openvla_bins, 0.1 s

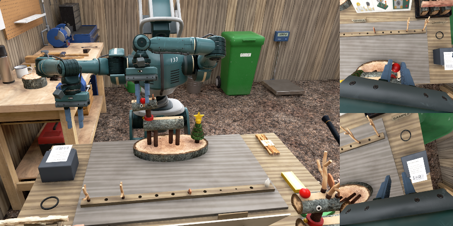R -350 44 976, 1 97 26, -100 3 -6, 30. L -101 -48 985, 3 100 7, -99 2 16, 22. Base. Camera 1556, 1 -89 -46

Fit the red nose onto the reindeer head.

128 128 128 129 127 126 70 118 120 138 128 128 128 0 128 128 128
